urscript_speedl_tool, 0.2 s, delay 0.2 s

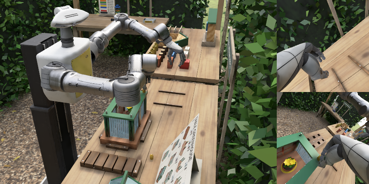R 26 722 1358, 0 100 0, -10 0 99, 0, tips 18 43 123, 19 59 125, 7 47 80, -11 44 71. L 235 686 1623, 0 100 -1, -94 1 35, 42, tips 14 -22 134, 25 -80 135, 6 -80 135, -11 -80 132. Base. Camera 926, 0 48 88, 100 1 0

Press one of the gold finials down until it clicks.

speedl(in_tool([0.000, -0.001, 0.023, 0.00, 0.00, 0.00]), a=5) # right
rq_move(255) # right
set_thumb([0.000, 0.009, -0.002]) # right
set_index([0.003, -0.009, -0.002]) # right
set_middle([0.002, -0.003, -0.015]) # right
set_ring([0.000, 0.000, -0.016]) # right
speedl(in_tool([0.002, 0.001, -0.001, 0.00, 0.00, 0.00]), a=5) # left
rq_move(152) # left
set_thumb([0.000, 0.000, 0.000]) # left
set_index([0.000, 0.000, 0.000]) # left
set_middle([0.000, 0.000, 0.000]) # left
set_ring([0.000, 0.000, 0.000]) # left
set_base([0.000, 0.000, 0.00])
